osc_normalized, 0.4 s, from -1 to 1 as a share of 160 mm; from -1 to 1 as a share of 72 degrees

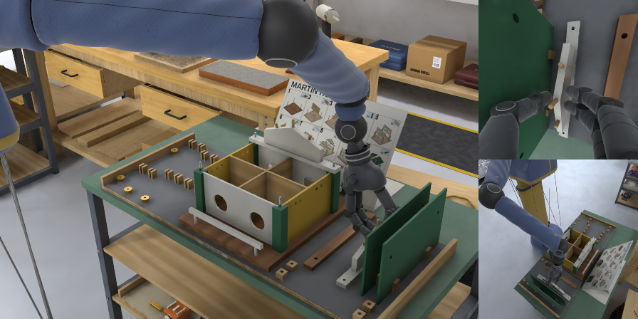R 803 -648 99, 2 -36 -93, -8 93 -36, 23, tips 0 -23 176, 15 22 178, -15 22 178. Base. Camera -241 -1312 968, 58 65 -49, 73 -68 -3

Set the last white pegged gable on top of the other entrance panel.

[-0.003, -0.002, -0.045, 0.000, 0.000, 0.000, 0.70, 0.000, 0.000, 0.000, 0.000, 0.000, 0.000, 0.000, 0.000, 0.000, 0.000, 0.000, 0.000]
